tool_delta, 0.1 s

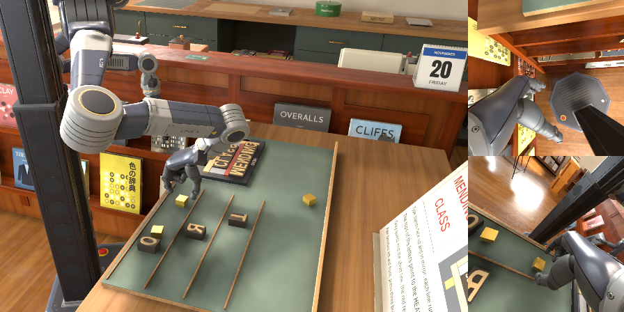R -113 592 822, -3 100 1, -94 -3 34, 30, tips 15 16 124, 15 78 125, 6 44 74, -10 41 66, -22 39 60. L -276 655 1253, -49 82 -29, -83 -54 -15, 96, tips 15 12 123, 21 -106 124, 4 -106 125, -13 -107 122, -28 -104 102. Base. Camera 645, 1 51 86, 100 -3 0

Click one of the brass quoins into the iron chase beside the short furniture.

R500500511500500500493t500504500i500496500m500500500r500500499l500500500 L500500500 B500500500
